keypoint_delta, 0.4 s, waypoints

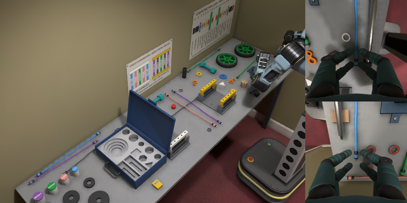R 979 1377 1921, -3 100 -3, -72 0 69, 18, tips 19 -17 131, 19 17 131, -19 17 131, -19 -17 131. L 739 1375 1673, 3 100 3, 72 0 -70, 10, tips 19 14 130, 19 -13 129, -19 -13 129, -19 12 129. Base. Camera 1447, 0 68 73, 100 0 0

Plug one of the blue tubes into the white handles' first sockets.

R497558497503499497497499504t500500501i500501500m500501500r500499500 L500500500506500494493500506t500504502i500495502m500495502r500506502 B500500500
